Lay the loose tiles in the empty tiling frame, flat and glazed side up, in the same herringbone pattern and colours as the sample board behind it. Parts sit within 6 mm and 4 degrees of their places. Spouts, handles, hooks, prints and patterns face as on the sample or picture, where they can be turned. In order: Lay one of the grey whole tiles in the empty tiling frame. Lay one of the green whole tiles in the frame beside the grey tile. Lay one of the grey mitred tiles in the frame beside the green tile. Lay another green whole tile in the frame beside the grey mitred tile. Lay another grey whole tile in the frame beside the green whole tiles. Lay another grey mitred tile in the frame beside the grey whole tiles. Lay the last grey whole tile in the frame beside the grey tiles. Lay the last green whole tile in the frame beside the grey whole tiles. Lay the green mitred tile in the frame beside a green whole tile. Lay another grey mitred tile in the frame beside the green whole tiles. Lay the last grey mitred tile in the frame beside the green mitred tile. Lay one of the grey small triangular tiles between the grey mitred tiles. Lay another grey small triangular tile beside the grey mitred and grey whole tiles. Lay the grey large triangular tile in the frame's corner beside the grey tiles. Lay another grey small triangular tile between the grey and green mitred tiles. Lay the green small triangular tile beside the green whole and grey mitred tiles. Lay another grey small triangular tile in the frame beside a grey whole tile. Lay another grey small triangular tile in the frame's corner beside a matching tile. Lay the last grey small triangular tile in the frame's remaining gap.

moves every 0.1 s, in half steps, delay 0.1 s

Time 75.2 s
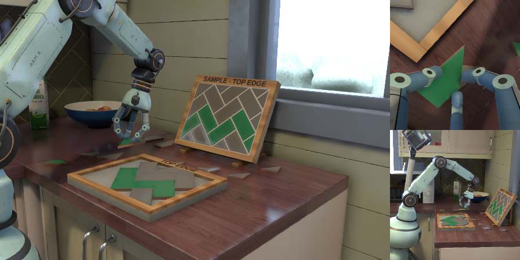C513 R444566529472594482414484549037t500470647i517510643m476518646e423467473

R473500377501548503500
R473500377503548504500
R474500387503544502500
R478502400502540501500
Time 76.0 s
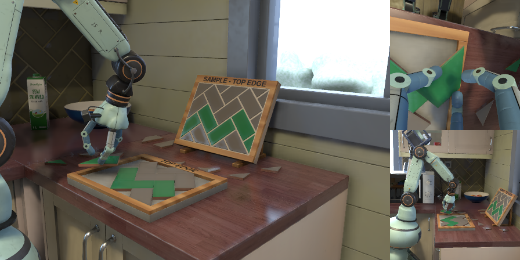C513 R434568486464593506459479588037t500470647i517510643m476518646e407450442

hold
hold
hold
R503504499501498507500
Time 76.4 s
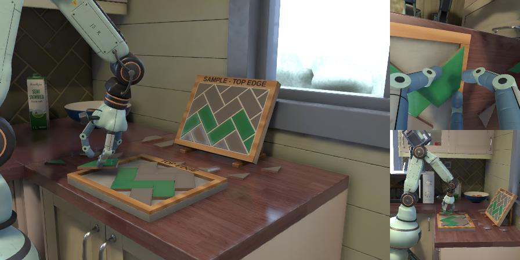C513 R434569486465594505459480589037t500470647i517510643m476518646e407450442

R505510498500498512500
R507514499501498510500
R504514500
R500514500
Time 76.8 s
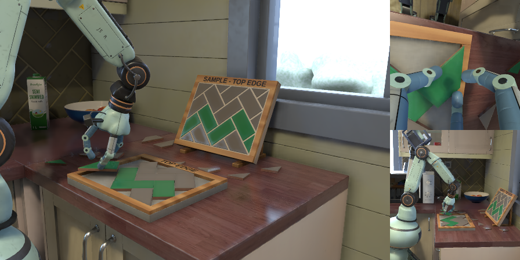C513 R435571486460591505459477588037t500470647i517510643m476518646e411452445

R498512499
R500510500500502500500
R501506503
hold
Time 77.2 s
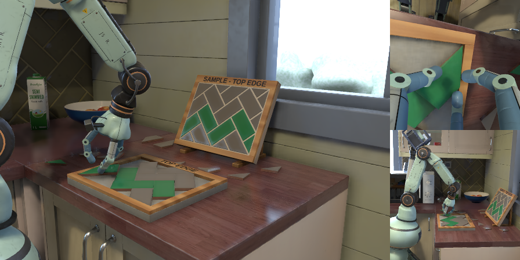C513 R435573485459591506460476588037t500470647i517510643m477518646e412452446

hold
hold
R500498500t500506498i502501501m505493498
R500496500t500499499i509505502m498497499
R500492500t500492500i516509503m491501500
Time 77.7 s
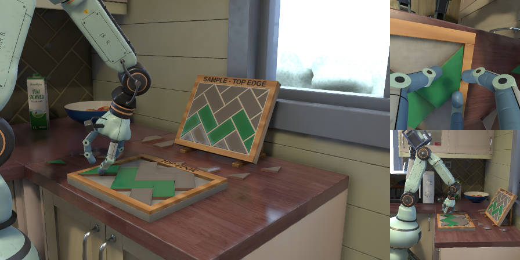C513 R435574486459591506460476589037t500470647i517510643m477518646e413452446

R502490501t500489500i517509502m488503500
R503482504
R506478515501502498500
R516478541502504492500
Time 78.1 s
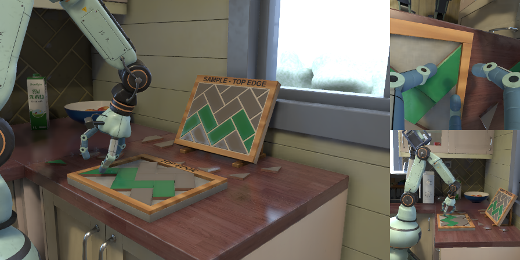C513 R435571486459591506460476589061t500461647i533519646m467520646e411452445

R527484570503504486500
R538492592504506481500
R544496605507508479500
R546498611508508477500
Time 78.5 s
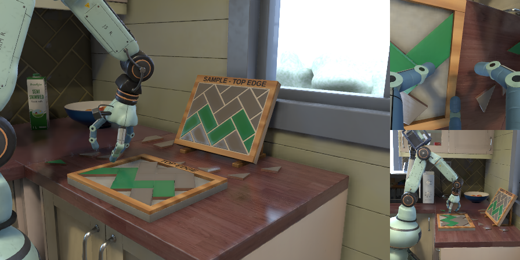C513 R441568500468594509461479589066t500459647i536520646m465521646e412453448

R547500616506508476500
R547500616506510476500
R547500613508510477500
R547500613506508476500
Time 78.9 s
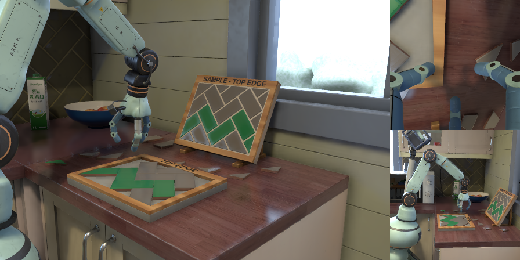C513 R451568524485598514463481591066t500459647i536520646m465521646e417457457

R548500614506508476500
R548500614506508476500
R548500614506510476500
R548502614506510476500
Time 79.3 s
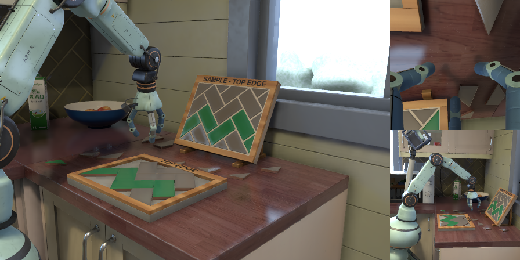C513 R461568549502598518465484592066t500459647i536520646m465521646e421464470

R547506613505508475500
R541518599504506477500
R533530580505506480500
R523534549
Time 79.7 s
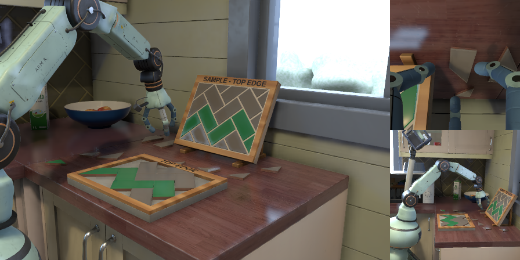C513 R470569573519596520468487594066t500459647i536520646m465521646e424477486

R512530523503502495500
R506518506502502497500
hold
hold
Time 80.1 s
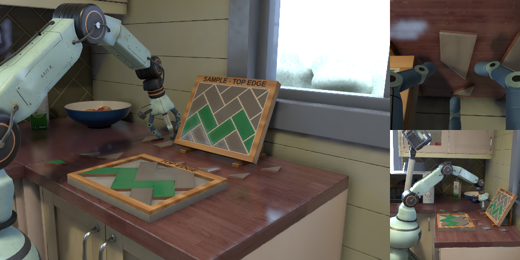C513 R474575580525594522469487594066t500459647i536520646m465521646e425483491

hold
R498508499
R497516498
R497522498
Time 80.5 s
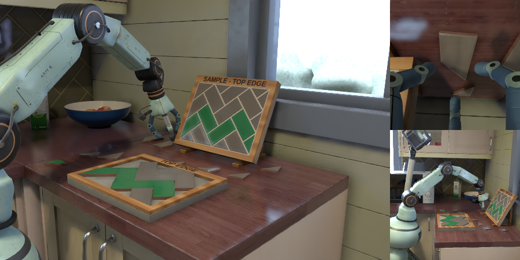C513 R473576580526594522469487594066t500459647i536520646m465521646e425483492

R498522499
R499518502
R500512500
hold
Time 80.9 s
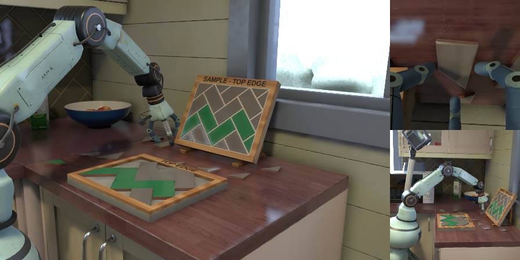C513 R473580579526594522469487594066t500459647i536520646m465521646e425485492

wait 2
Rt500512500i490495500m510494500
hold
Rt500512500i490495500m510494500
Rt500502500i498499500m502498500
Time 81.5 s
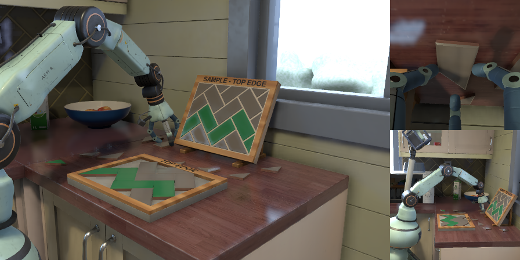C513 R473580579526594522469487594052t500467647i530517646m471517646e426485493

Rt500506498i493495498m506496498
Rt500508497i491494497m508495497
R500496500i490493497
R499482497t500508498
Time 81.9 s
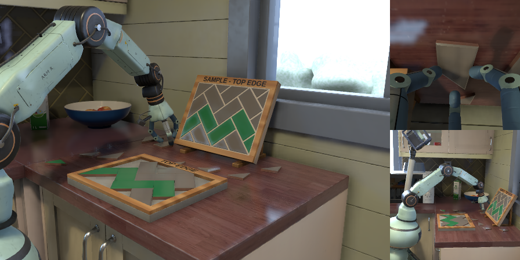C513 R473580579526594522469487594042t500470646i526517646m478513645e426485492

R495460484500510500500
R488442461500528500500
R480440434500546500500
R470456405500560500500
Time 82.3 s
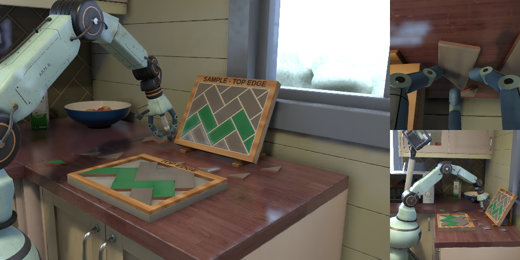C513 R472573575528594519478486597037t500471647i524519646m482510643e423479489

R467474387498568499500
R465490379497570501500
R464498377497570501500
R465502375497570501500
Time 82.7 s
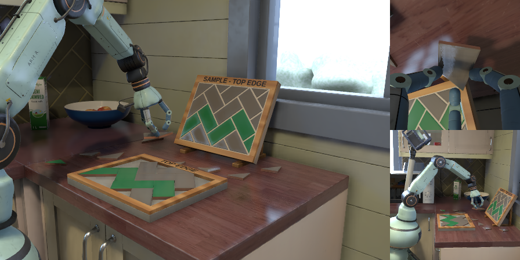C513 R466566552534594505524486596037t500471647i524519646m482510643e417467477

R465502375497570501500
R466502376499570502500
R467500378499568502500
R465500377496568503500
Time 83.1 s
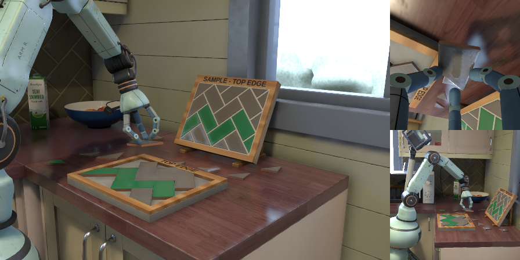C513 R459566525532594488568487572037t500471647i524519646m482510643e413459465

R465502377496570503500
R466502376497570501500
R466500376499570502500
R465500375498570503500
